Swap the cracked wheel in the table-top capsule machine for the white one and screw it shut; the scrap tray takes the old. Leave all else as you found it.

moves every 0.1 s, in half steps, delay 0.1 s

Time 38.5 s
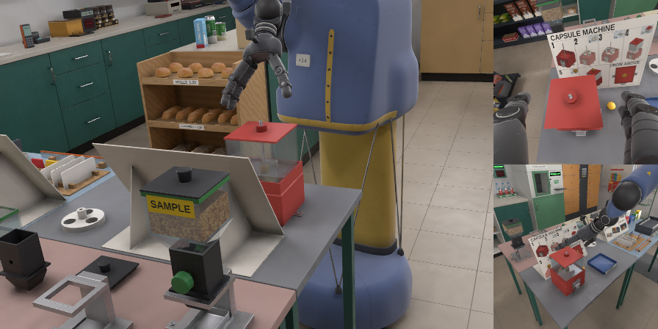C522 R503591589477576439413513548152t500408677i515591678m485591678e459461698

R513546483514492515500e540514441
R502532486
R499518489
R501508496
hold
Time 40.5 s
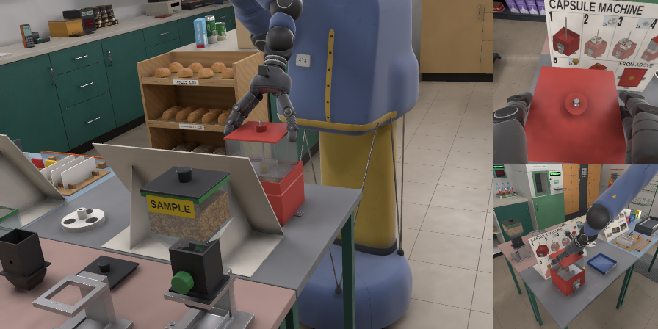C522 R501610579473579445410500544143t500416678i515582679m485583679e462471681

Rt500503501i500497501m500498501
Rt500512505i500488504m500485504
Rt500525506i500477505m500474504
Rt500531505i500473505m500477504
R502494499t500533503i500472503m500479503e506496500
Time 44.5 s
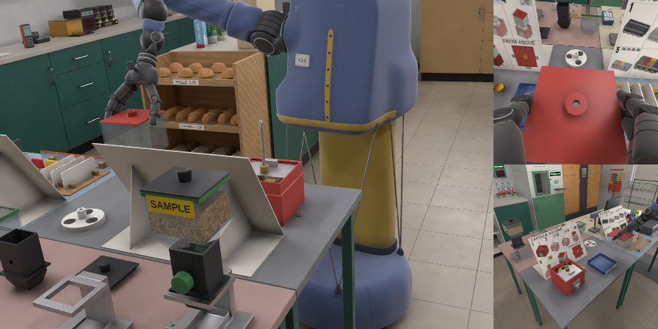C522 R400615649473579445410500544137t500420678i515580678m485579679e392527799

R486568513e478584517
R496556505e484566506
R502538501e489548509
R504522501e493536508
R504508501i500470504m500481503
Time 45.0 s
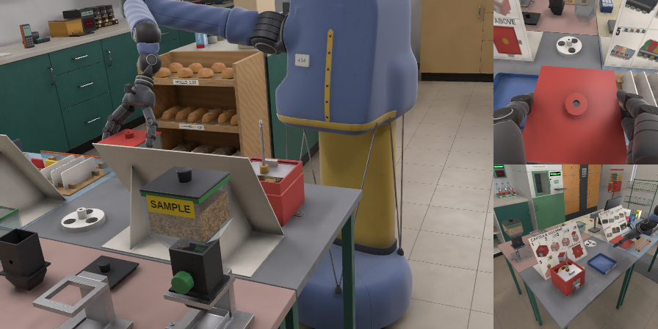C522 R396631651472579445411499545137t500420678i515580678m485579679e388541800

hold
hold
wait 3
R504494499
hold
hold
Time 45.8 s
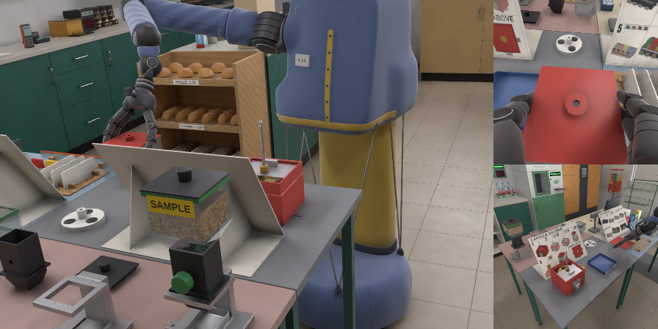C522 R396632651472579445411499545137t500420678i515580678m485579678e388542800

hold
R502500501
R503506503500498500500e499524512
R503514503e497534512
R501520502501500498500e496534507
R502520501e497524510
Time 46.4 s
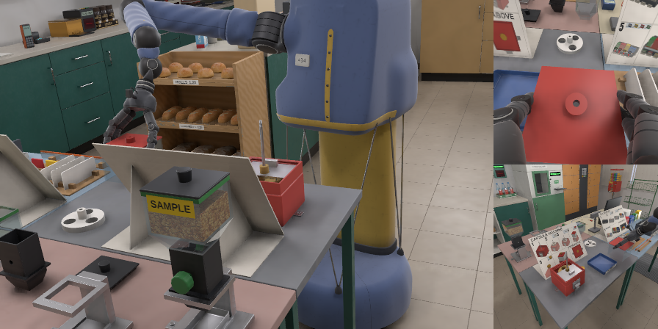C522 R396634651473579445410499544137t500420678i515580678m485579678e387546800

R504516501
R504508501
R504504501
hold
hold
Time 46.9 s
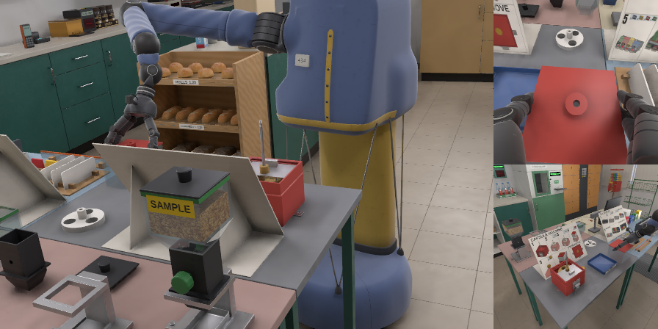C522 R396638651473579445410500544137t500420678i515580678m485579678e387548800

R502496501
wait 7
R504500501t500521504i500478504m500487503
Rt500506501i500494501m500496501
R504502501t500499500i500501500m500501500
R504500501t500498500i500502500m500502500
R505496504t500497501i500503501m500503501
R507490506t500497501i500504501m500503501
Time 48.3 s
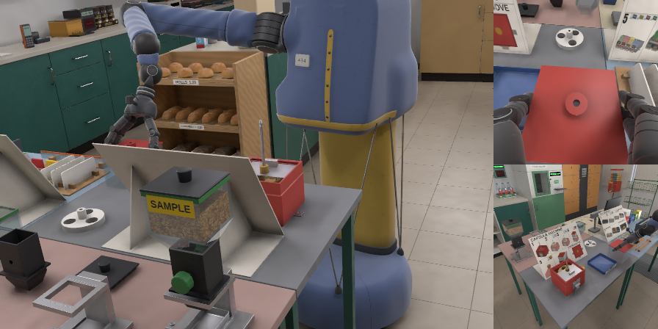C522 R397638652473579445410500544145t500416677i515584678m485583678e387548800

R511476514t500494500i500507500m500506501
R517462522498502499500t500500499i500496500m500501500
R527446521498510493500t500511499i500489500m500501500
R536436513496520486500t500511499m500501499
R550440494495534476500t500509499i500490499e500454471
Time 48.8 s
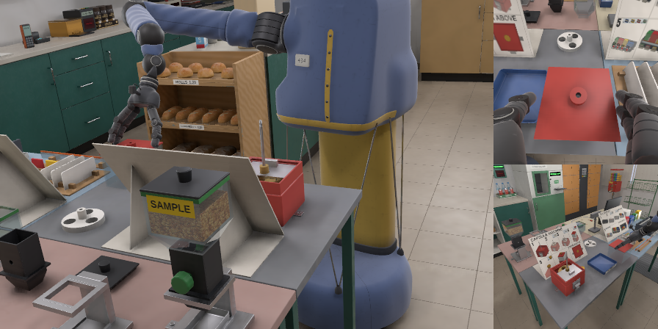C522 R402628656473579445414506550138t500422677i515578679m485588678e389546804

R561446476491546468500t500506500i500490500m500501500e497436445
R569458464490552464500t500505500i500489500
R573468459490554464500t500504500i500489500
R573478457490554464500t500504500i500489500
R574482453490554464500t500505500i500489500e504442401
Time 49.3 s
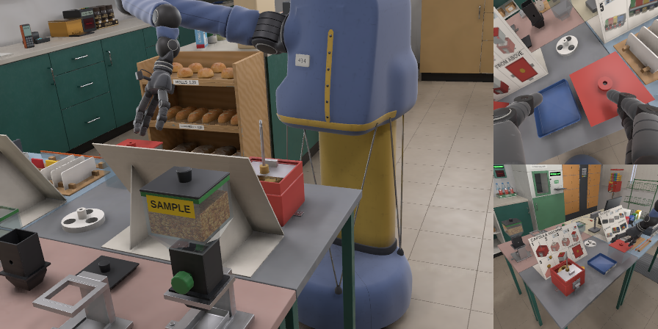C522 R419619647475582450452534581122t500430677i515561678m485589678e388528783

R576486454490556464500t500505500i500489500e509440398
R579486452489556466500t500505500i500489500
R581488451492558464500t500505500i500488500
R579490450492560464500t500505500i500488500e524452390
R579490450492562464500t500505500i500488500e530454392
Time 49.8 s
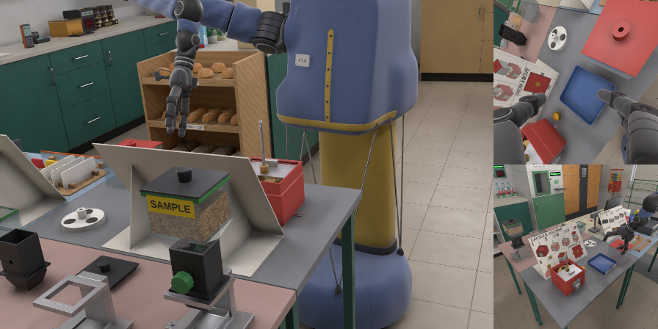C522 R439616635477586455512548587106t500438677i515544678m485589678e393512752

R584490450494562465500t500505500i500495500e532462393
R586492448494564465500t500505500i500495500e536468392
R585494446493566467500t500505500e540472393
R584496448493568467500t500505500e541478395
R589496445496572465500t500505500e546484395
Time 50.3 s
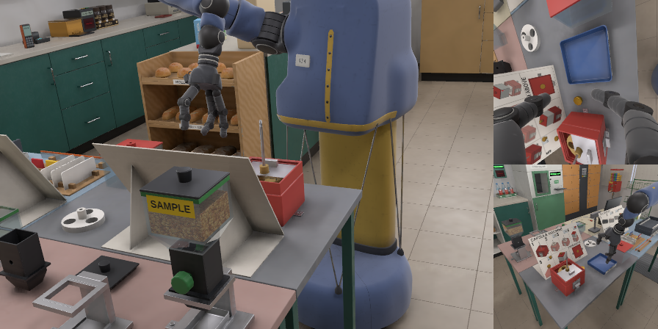C522 R461615621480591463572540557094t500445677i515536678m485589678e404502722

R592496444498574466500t500505500e550490394
R595496440499578466500t500504500e555494393
R598496437501582467500t500507500e558500390
R600498436505584468500t500511500e559510390
R600500436508586471500t500511500e569506395
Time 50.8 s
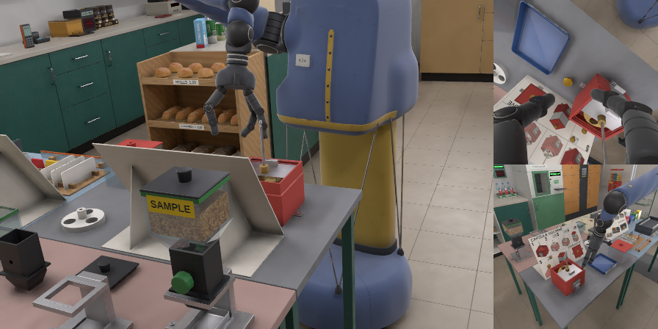C522 R486615605485596477599513492084t500455677i515535678m485589678e420499692

R598504435512584472500t500503499i500496499m500495501e583492403
R588512441513576477500t500513497i500488497m500483504e575500416
R566518453511560483500t500503500i500501500m500495500e560502437
R543526467508542488500i500504501m500493498e543506454
R522526482504522495500m500495497e519512470
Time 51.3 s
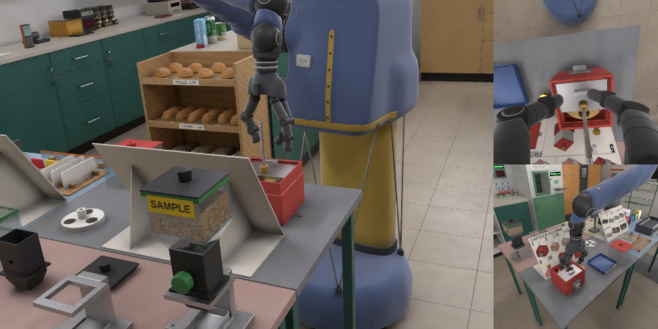C522 R506619592494600494576501436068t500465676i515533678m485578679e439498672

R511524493501510496500m500492498e501520484
R503514497m500489500e496516493
Rm500487500e494510498
Rm500487500
R502498501m500488500
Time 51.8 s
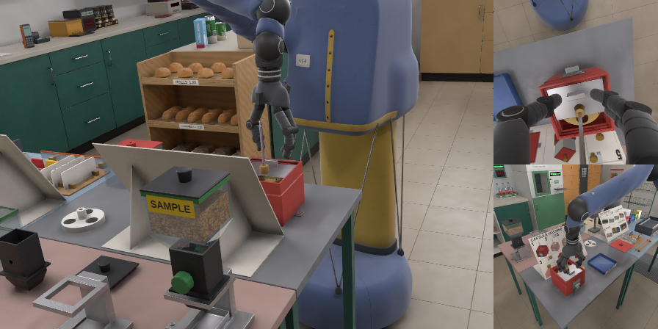C522 R507623591495600495574500432061t500464677i515534678m485560678e440501669

Rm500488500
Rm500488500
Rm500488500
R502498501m500488500
Rt500502499i500499499m500498500
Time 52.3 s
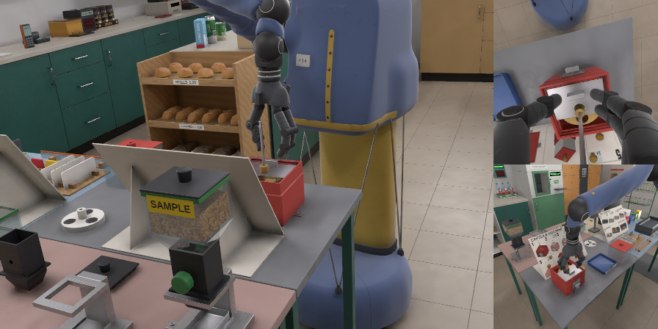C522 R507623591495600495574500432052t500464677i515534678m485542678e439501669

Rt500513497i500491498m500493499
Rt500499500i500501500m500497500
R502498501t500496501m500495500
R502500501m500497501
R500504500
